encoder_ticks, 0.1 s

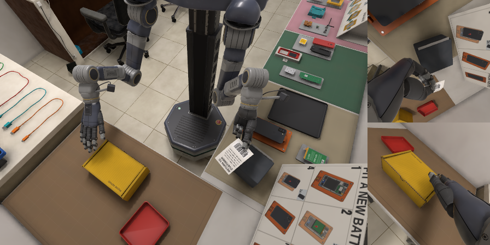R joints 17 37 -15 96 25 -94 2, 555 -168 946, -1 19 -98, 98 19 2, 29, tips 55 104 74, 27 144 97, 4 153 102, -17 145 97, -40 123 85. L joints 11 18 25 133 9 -110 150, 426 370 1005, 98 10 -20, 21 -12 97, 0, tips 16 -40 124, 24 -51 125, 7 -50 125, -10 -43 56, -22 -41 51. Torso joints 560. Base. Camera 745 314 1639, -44 -25 -86, -42 91 -5
2236,2471,1873,3144,2336,981,2067,29,55,104,74,27,144,97,4,153,102,-17,145,97,-40,123,85,2168,2249,2333,3563,2151,799,3756,0,16,-40,124,24,-51,125,7,-50,125,-10,-43,56,-22,-41,51,560,0,0,2048

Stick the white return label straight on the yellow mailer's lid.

2235,2477,1871,3152,2322,954,2088,29,55,104,74,27,144,97,4,153,102,-17,145,97,-40,122,86,2102,2245,2290,3537,2136,837,3794,0,16,-55,119,22,-45,122,6,-42,120,-10,-43,56,-21,-41,51,560,0,0,2048
